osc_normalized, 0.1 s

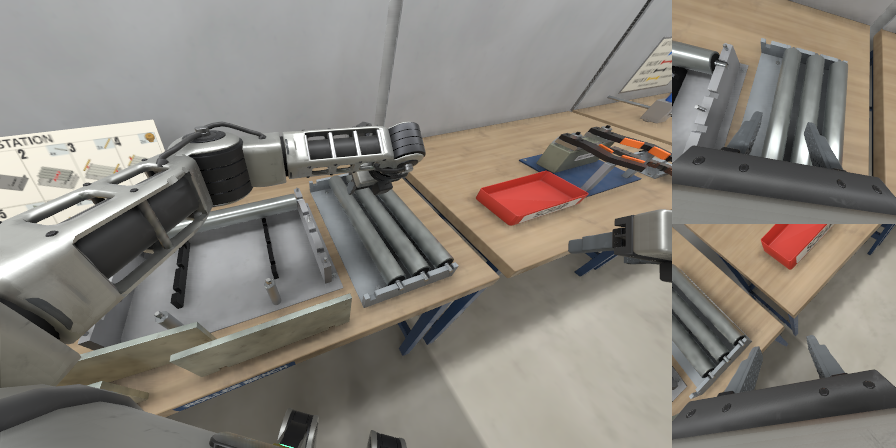R 400 -342 233, 54 -4 -84, -7 -100 0, 62. L 591 41 157, 50 31 -81, 53 -85 0, 60. Base. Head 11 46. Camera 119 16 503, 68 14 -72, 20 -98 0

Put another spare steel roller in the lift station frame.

[0.000, 0.000, 0.000, 0.000, 0.000, 0.000, -0.13, 0.000, 0.000, 0.000, 0.000, 0.000, 0.000, -0.08, 0.000, 0.000, 0.000, 0.000, 0.000]
